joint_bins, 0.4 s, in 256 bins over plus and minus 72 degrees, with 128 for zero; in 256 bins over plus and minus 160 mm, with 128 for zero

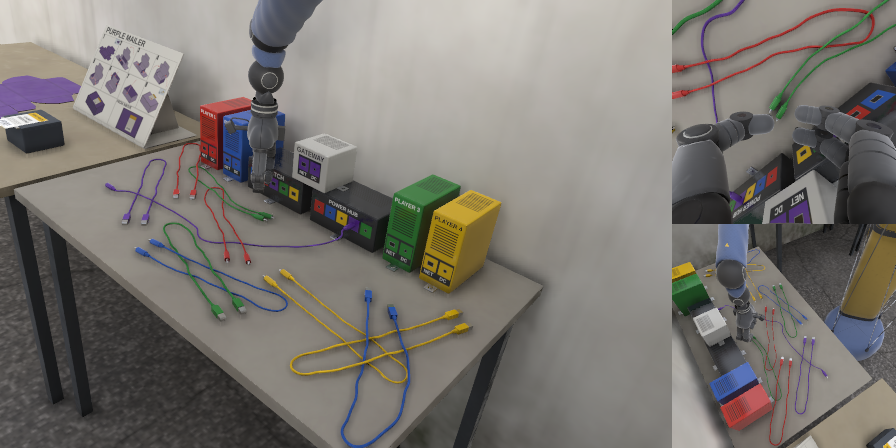R joints 73 69 -101 85 -63 -3 108, 667 -664 85, -1 1 -100, 100 -3 -1, 22, tips 0 -23 159, 15 22 160, -15 22 160. Torso joints 916. Base. Camera -518 -732 673, 86 -9 -50, -4 -99 11

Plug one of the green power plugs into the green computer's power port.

127 128 129 127 128 128 134 37 128 128 128 128 128 128 128 128 128 128 128 128 128
